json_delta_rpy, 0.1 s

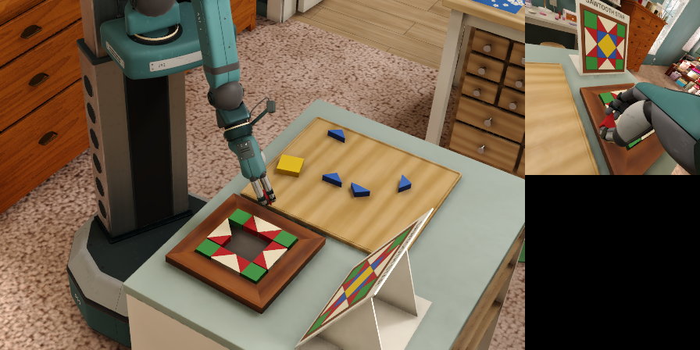R 580 24 79, 17 30 -94, 91 -42 3, 25, tips 15 28 123, 24 67 125, 6 68 125. Base. Camera 1789 -756 1352, -64 41 -65, 51 86 4

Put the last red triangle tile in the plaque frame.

{"arm": {"position": {"x": 14.0, "y": -20.0, "z": -1.9}, "rotation": {"roll": 1.1, "pitch": 0.1, "yaw": -3.0}, "grip": 0.10}}
